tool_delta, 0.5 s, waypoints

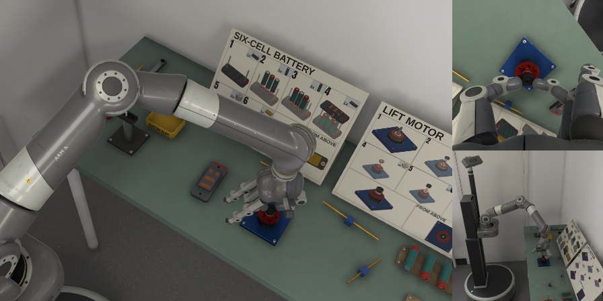R 228 1111 615, 0 100 0, -100 0 -9, 19, tips 0 -23 158, 30 109 170, 0 19 160, -30 109 170. Camera 1984, 8 81 58, 100 -10 0

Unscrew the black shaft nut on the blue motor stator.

R500500500500500380486t500520487i500500500m500469479r500500500
